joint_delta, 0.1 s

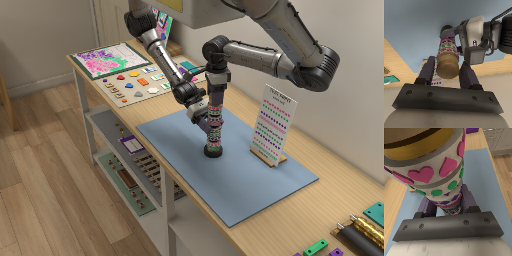R joints -14 32 -89 86 -9 12 -7, -106 -5 931, -11 91 -40, 99 12 0, 51. L joints -44 16 -71 119 -36 -89 46, -105 -3 1058, 0 0 -100, -39 -92 0, 53. Torso joints 759. Camera 592 902 1737, -45 -68 -58, -83 55 0

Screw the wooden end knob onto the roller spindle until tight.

R500498500496500501500492 L430471571499464551720500 T501
